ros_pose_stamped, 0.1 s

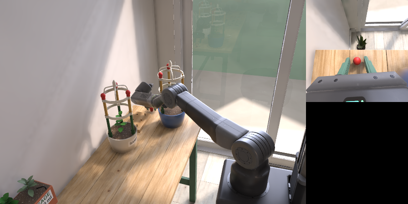R 696 -551 22, 2 -47 -88, -100 -6 0, 41. Base. Camera 99 853 988, 33 -79 -52, -94 -34 -7
pose: {position: {x: 0.6962, y: -0.5515, z: 0.0216}, orientation: {x: 0.706, y: -0.666, z: 0.173, w: 0.167}}
gripper: {position: 0.0413}
base: {forward: 0.0000, left: 0.0000, turn_left: 0.000}

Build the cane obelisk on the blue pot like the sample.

pose: {position: {x: 0.6960, y: -0.5519, z: 0.0222}, orientation: {x: 0.706, y: -0.666, z: 0.173, w: 0.167}}
gripper: {position: 0.0013}
